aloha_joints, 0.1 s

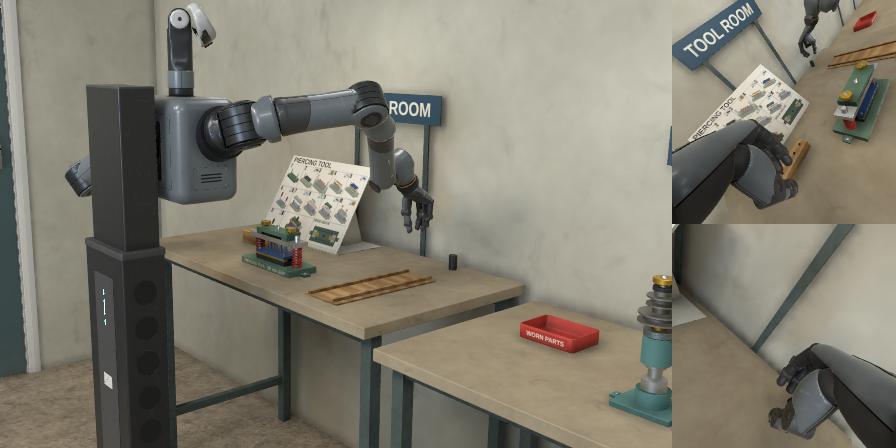R joints 95 52 -120 88 58 -28 79, 708 -166 928, 0 1 -100, 99 11 0, 31, tips 16 23 123, 26 71 125, 6 70 124, -13 40 66. L joints -26 47 36 141 75 -83 -11, 378 387 1016, 0 0 -100, -89 46 0, 18, tips 17 -29 124, 25 -64 125, 6 -64 125, -13 -40 67. Torso joints 685. Base. Camera -891 -1736 1393, 62 75 -20, 77 -64 1
[-0.462, 0.817, 0.623, 2.453, 1.307, -1.456, -0.199, 0.19, 0.017, -0.029, 0.124, 0.025, -0.064, 0.125, 0.006, -0.064, 0.125, -0.013, -0.040, 0.067, 1.650, 0.906, -2.097, 1.543, 1.016, -0.488, 1.377, 0.32, 0.016, 0.023, 0.123, 0.026, 0.071, 0.125, 0.006, 0.070, 0.124, -0.013, 0.040, 0.066, 0.685, 0.000, 0.000, 0.000]

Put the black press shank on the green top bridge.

[-0.461, 0.817, 0.623, 2.453, 1.308, -1.456, -0.199, 0.19, 0.017, -0.029, 0.124, 0.025, -0.064, 0.125, 0.006, -0.064, 0.125, -0.013, -0.040, 0.067, 1.615, 0.847, -2.107, 1.351, 1.188, -0.439, 1.224, 0.32, 0.016, 0.023, 0.124, 0.026, 0.071, 0.125, 0.006, 0.071, 0.124, -0.013, 0.040, 0.067, 0.685, 0.000, 0.000, 0.000]
